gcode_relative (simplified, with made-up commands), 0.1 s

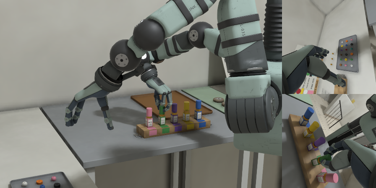R 476 -339 895, 1 -1 -100, -97 26 -1, 13, tips 13 26 104, 19 51 104, 6 53 105, -8 34 53. L 433 288 1053, 0 0 -100, -100 0 0, 81, tips 13 10 103, 18 -89 104, 3 -89 105, -11 -90 102. Base. Camera -79 1223 1444, 36 -89 -29, -92 -38 0

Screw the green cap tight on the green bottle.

T1 G91 G1 X0.3 Y0.4 Z0.0 A0.0 B0.0 C-2.2 S0.0
T1 M100 (thumb) -0.3 -1.7 1.4
T1 M100 (ring) 0.0 0.0 -1.5
